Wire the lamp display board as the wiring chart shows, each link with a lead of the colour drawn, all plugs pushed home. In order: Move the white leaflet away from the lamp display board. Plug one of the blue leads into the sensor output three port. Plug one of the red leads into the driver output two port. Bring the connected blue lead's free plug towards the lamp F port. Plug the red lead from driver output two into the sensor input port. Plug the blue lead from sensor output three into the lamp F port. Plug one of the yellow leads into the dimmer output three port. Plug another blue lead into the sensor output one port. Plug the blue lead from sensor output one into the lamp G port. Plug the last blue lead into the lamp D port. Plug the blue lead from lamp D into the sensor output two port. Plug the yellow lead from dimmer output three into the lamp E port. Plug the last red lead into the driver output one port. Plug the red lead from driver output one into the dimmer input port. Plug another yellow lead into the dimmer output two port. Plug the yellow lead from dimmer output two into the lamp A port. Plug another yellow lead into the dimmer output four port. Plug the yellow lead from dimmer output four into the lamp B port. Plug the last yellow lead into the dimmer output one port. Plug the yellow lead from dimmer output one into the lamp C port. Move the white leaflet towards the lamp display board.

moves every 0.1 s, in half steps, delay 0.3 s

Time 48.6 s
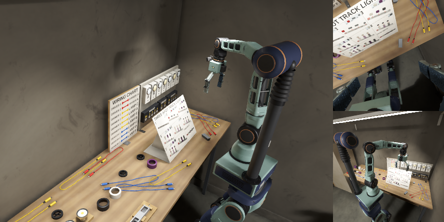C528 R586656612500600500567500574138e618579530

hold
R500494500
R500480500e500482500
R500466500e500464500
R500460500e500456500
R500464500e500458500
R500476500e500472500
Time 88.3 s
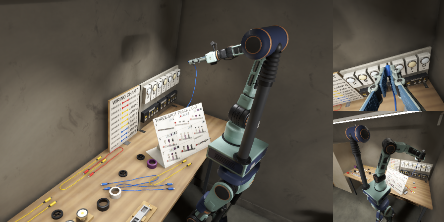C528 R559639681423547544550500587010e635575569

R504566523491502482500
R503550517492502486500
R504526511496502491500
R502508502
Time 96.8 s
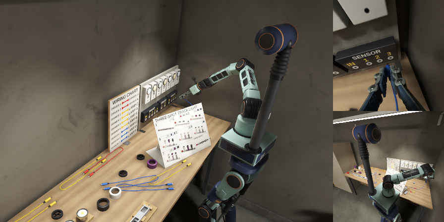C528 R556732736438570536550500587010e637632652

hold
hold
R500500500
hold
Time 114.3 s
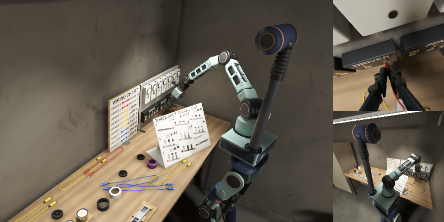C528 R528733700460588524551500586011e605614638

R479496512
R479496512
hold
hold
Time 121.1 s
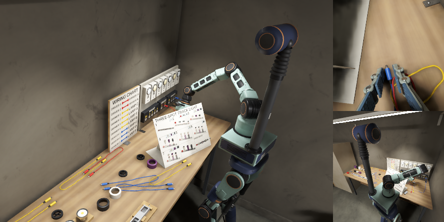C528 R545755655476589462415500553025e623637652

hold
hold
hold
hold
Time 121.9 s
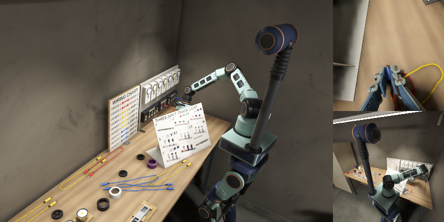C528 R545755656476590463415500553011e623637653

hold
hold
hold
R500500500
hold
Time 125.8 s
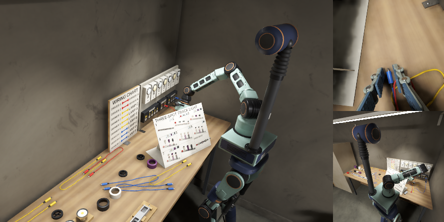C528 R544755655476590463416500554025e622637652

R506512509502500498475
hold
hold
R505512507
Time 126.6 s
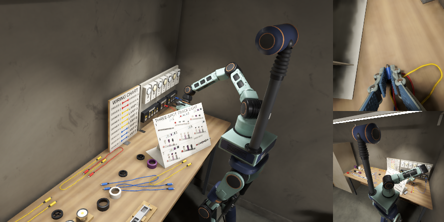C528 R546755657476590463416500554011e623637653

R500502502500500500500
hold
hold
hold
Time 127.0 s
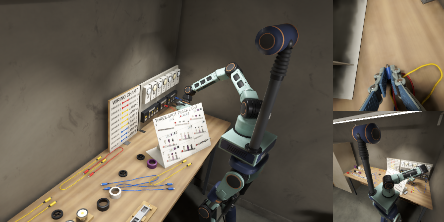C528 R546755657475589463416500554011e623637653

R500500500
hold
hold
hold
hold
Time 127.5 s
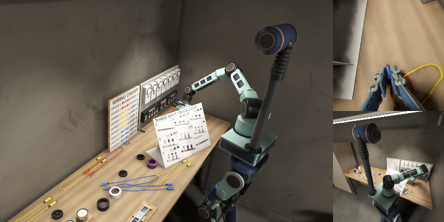C528 R546755657475589463416500554011e623637653

R500500500500500500522
hold
hold
R500502500
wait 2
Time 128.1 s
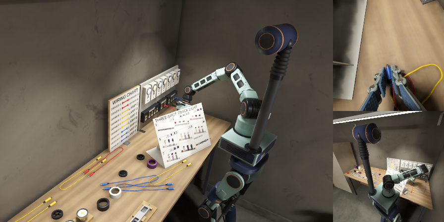C528 R546755657475589463416499554022e623637653

R504492503500500498492
R508470510502500498500
R511444516
R513424519
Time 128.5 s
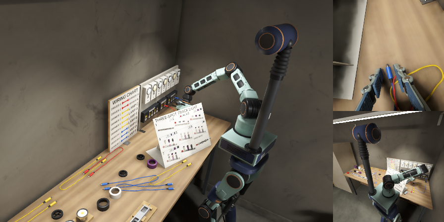C528 R546755658475589463416500554033e623636652

R510424514
R506438509
R505462507
R501484504
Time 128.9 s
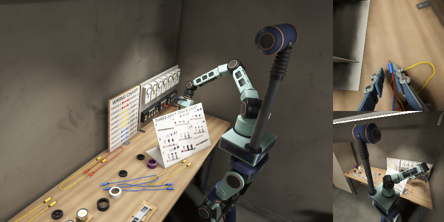C528 R548744661476590464416499555025e626629651

hold
hold
hold
R493520493
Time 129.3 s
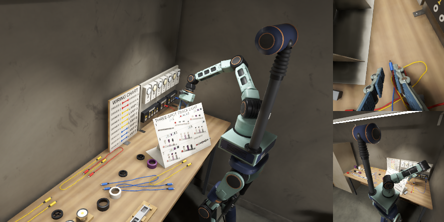C528 R549735662476590464416499555025e628624649

R485542483500502500500
R478558475500504500500
R476560475500504500500
R482558478500504500500
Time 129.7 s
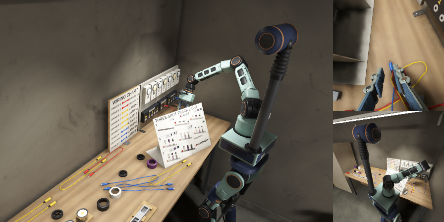C528 R548736662476590464416499555025e628625649

R485552485
R491542492
R498532500
R504518503
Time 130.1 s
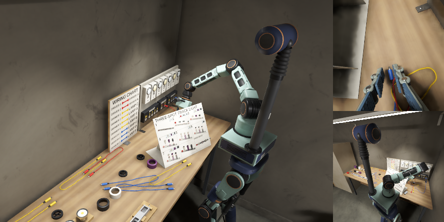C528 R543751656475590464418500557025e622634651

R505510507
R508512512
R513512517502502500500
R516512523
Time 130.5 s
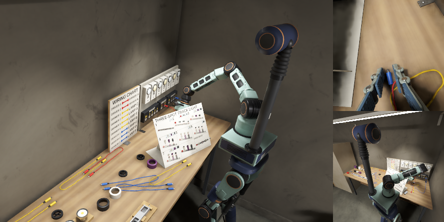C528 R543755656475590464418500557025e621636652

R517512526
R513514517
R510518512502498498475
hold
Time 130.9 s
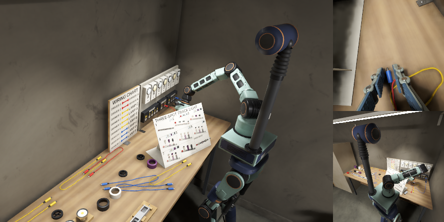C528 R544755657474589463418500558025e622637653

R508518510504500499500
R506518509
hold
hold
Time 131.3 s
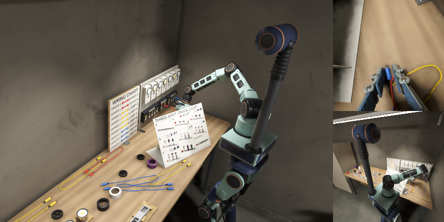C528 R544755658474589463418500557019e623638653

hold
hold
R504490509
R504464509
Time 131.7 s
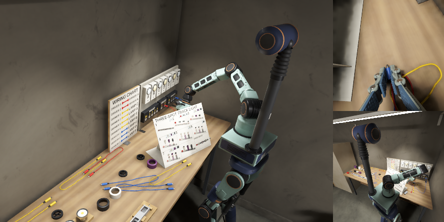C528 R545755658474589463418499558010e623638653

R500432500
R500414498
R502412502
R502412509498504500500
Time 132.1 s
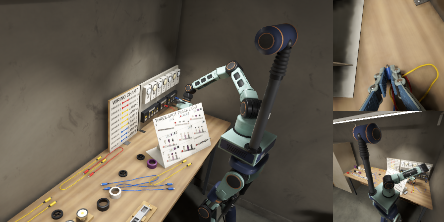C528 R545750660474590465418499558010e624634652

R506418522498514500500
R507420536498522500500
R512426555498534500500
R515438570500542500500
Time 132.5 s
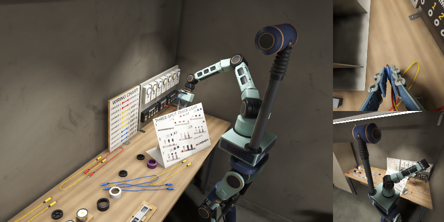C528 R546729661472590466421499562010e628619646

R516446578500546500500
R515450580500548500500
R517452581500550500500
R518454579500548500500
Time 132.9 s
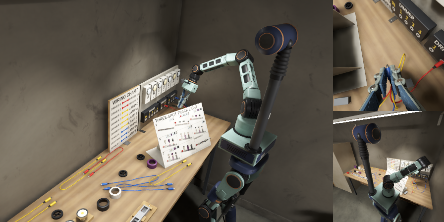C528 R549714675464590475443499582010e634611642

R518454579500548500500
R516454578500548498500
R517452581500550498500
R517452581500548500500
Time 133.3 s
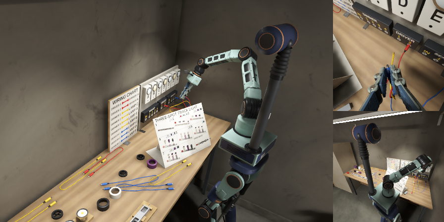C528 R553704693457590490476500597010e635606639

R518452579500548500500
R517452581500548498500
R516454576502548498500
R514458574502546500500
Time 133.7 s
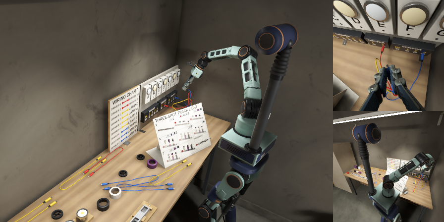C528 R557695708456590503508500600010e634604637

R504466566500538500500
R490480555500526500500
R476498540502514498500
R471506525
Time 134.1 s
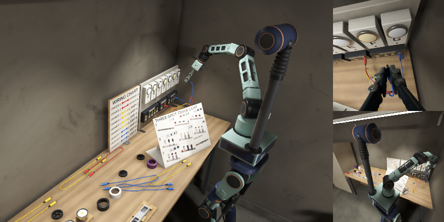C528 R560685724460590518542500591010e629603636

R479506512
hold
hold
hold
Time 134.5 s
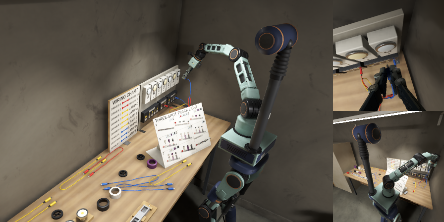C528 R555684732463590521550500587010e622609639

hold
hold
hold
R488512486
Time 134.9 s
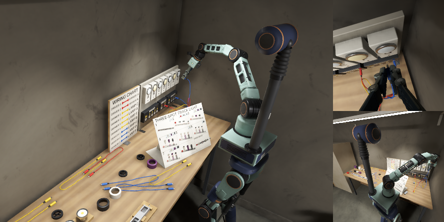C528 R555684732463590522550499587010e621609640

R477526471
R465534459500502500500e496486489
R462536454
R465536459
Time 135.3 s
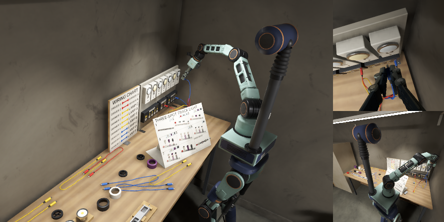C528 R552687729463590522549500587010e620608639

R471530468
R477520483
R482510499
R489506504
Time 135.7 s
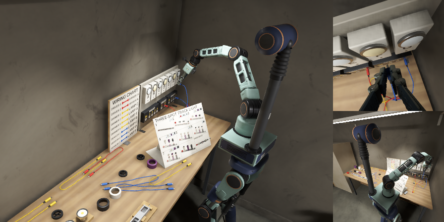C528 R545694721463590522550500586010e618606636

hold
hold
hold
hold
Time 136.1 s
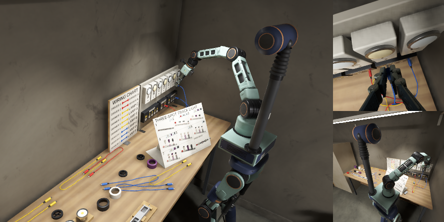C528 R542696721463590522550500586010e617607637

R498498502498502498500
R495498503
R491498504498500498500
R493500507
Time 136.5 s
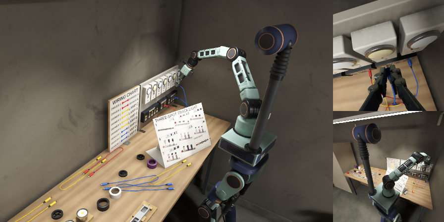C528 R542696721463590522551500586010e616607637

R493500505
R493500505
R493500503
R493500503
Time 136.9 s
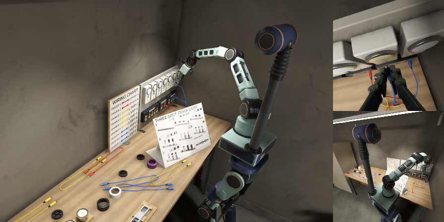C528 R541696722464591521551500586010e614609638

R493500505
R493500505
R495500503
hold
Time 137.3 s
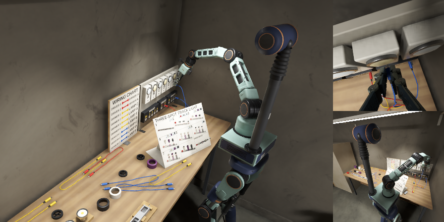C528 R539696723464591521551500586010e613611638

hold
R489498506
R484496509502502502500
R479496512
R475496514
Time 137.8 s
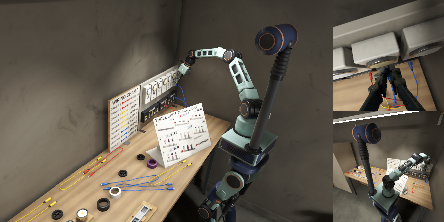C528 R539696723465591521551500586010e612611638

R472496517
R470496519
R468496518
hold
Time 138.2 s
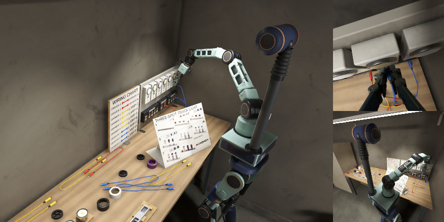C528 R539695723466592520551501586010e610613639

hold
hold
R473502515
R473504515
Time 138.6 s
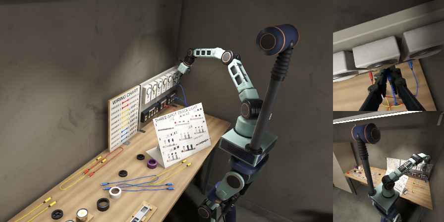C528 R538695723467592519551501586011e609614639

hold
hold
R475504514
hold
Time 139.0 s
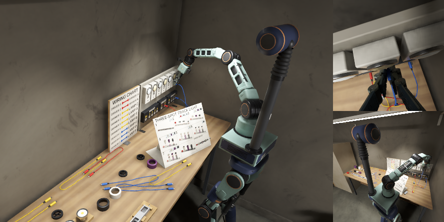C528 R538695723466592520551500586010e610614639

hold
R482504509
R489504506505500505510
R491504504503500505507
hold
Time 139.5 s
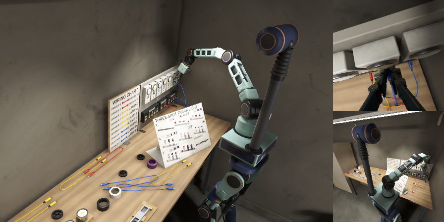C528 R538695723466592520551500586010e610613639

hold
R494504501
R507508493
R523512484
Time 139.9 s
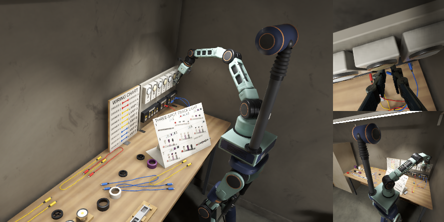C528 R538695724465591521551500586017e611612639

R532510482
R530504483
R516504491
hold
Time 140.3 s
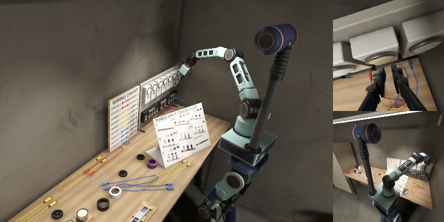C528 R542697721464591522551500586018e615608637

R500500500
R500498500500500500482
hold
hold
hold
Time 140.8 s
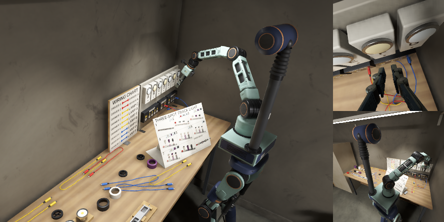C528 R544697720464591522551500586018e617606636

hold
hold
hold
hold
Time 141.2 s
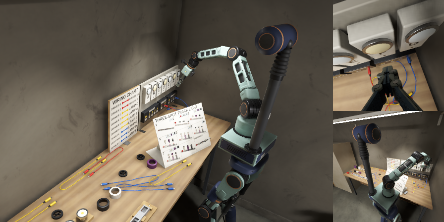C528 R544697720464591522551500586000e617606636

R498500502
R495500503
R491500504
R491500504
R491500504
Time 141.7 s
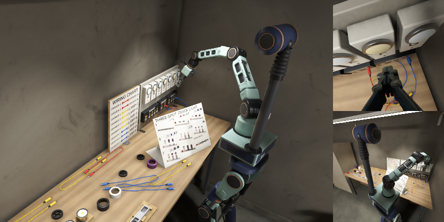C528 R544697720464591522551500586000e617606636

hold
R498500502
hold
hold
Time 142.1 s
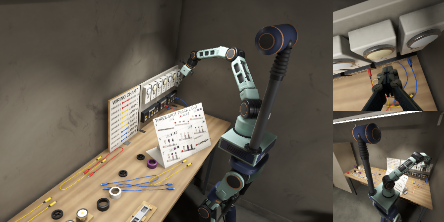C528 R542697721464591522551500586000e616608637

R498500502
R495500503
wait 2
R500498500
hold
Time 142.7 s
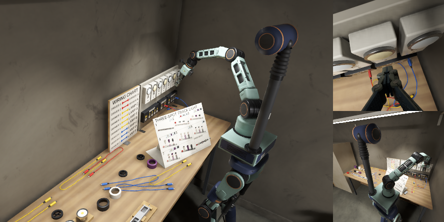C528 R541697721464591522551500586000e615608637

hold
R497500504
R495500503
R496500501
hold
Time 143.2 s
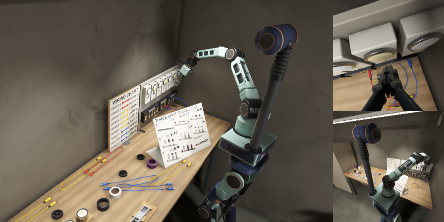C528 R541697722464591522551500586000e615609637

hold
hold
R512502492
R523504486
R520502490
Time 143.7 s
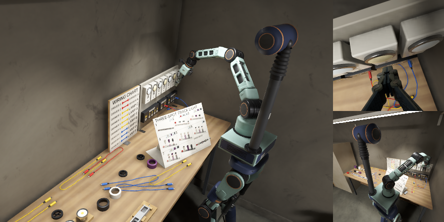C528 R541696722464591522551500586000e614609638

hold
hold
hold
R521490488500500500525
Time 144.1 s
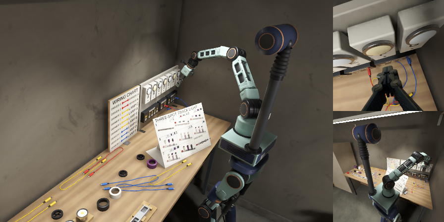C528 R544697720464591522551500586000e617606636

R543482476
R562472461497500495500
R575470447492500488500
R586468435489498482500
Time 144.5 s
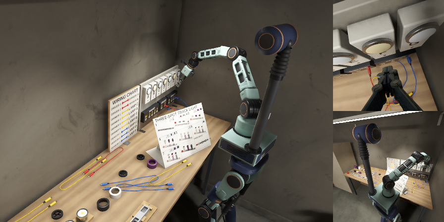C528 R545697719464591522551500586000e618605635

R591466430488498479500
R593466426486498477500
R589468427484498477500
R579472436486500477500
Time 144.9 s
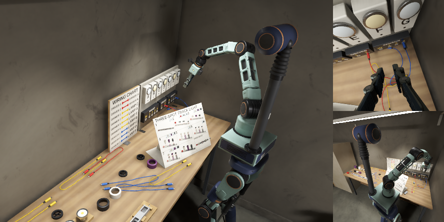C528 R563689706472594517551499586025e627590623

R569474446488500479500
R553480459490500486500
R538486471492500490500
R521492486495500493500
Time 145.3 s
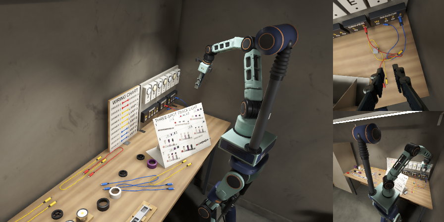C528 R581683691487599509551499586025e629582612

hold
R500502500
hold
hold
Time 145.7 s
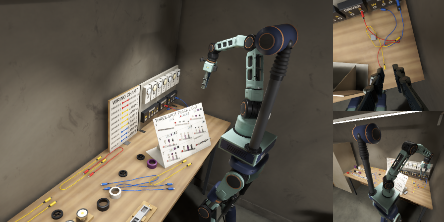C528 R588680686493600505551499586025e630581609

R498506498500510500500
R499516494500522500500
R498524491500532500500e498498500
R498528489500540500500
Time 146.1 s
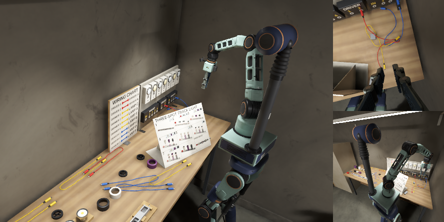C528 R588680686493600504551500586025e630581609

R500532488500546500500
R498532487500550500500
R498532487500550500500
R498534487500550500500
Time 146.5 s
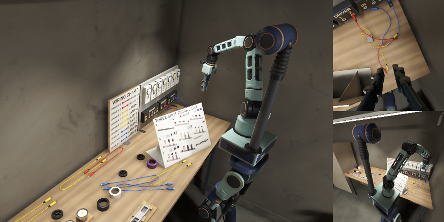C528 R588686684495600506572500569025e628580609

R498534487502550500500
R498534487502552500500
R499534485500552500500
R498534487500550500500
